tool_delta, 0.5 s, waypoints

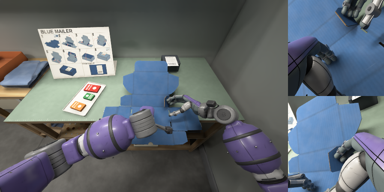R 130 455 311, -87 50 -2, 6 13 99, 74, tips 15 2 125, 21 91 125, 4 92 125, -12 92 121. L 24 500 251, 0 100 -1, -10 -1 -99, 84, tips 15 3 124, 21 -96 125, 4 -96 125, -12 -96 122. Base. Head 0 50. Camera 518, 0 77 64, 100 0 0

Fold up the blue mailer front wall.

R459485453500500500501t500499500i500501500m500500500r500500500 L498502504491500501501t500499499i500499500m501497501r500500500 B500500500
